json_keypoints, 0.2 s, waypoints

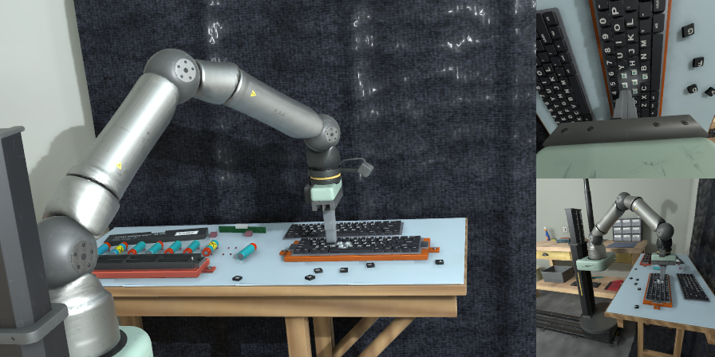R 566 -326 31, 1 -1 -100, -100 0 -1, 0. Camera -1032 -644 548, 94 26 -23, 24 -96 -10
{"arm": {"points": [564.5, -325.0, 151.2, 575.9, -325.6, 31.3, 555.9, -325.7, 31.1]}}

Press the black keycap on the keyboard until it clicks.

{"arm": {"points": [565.8, -324.7, 136.3, 576.0, -324.7, 16.3, 555.9, -324.8, 16.3]}}
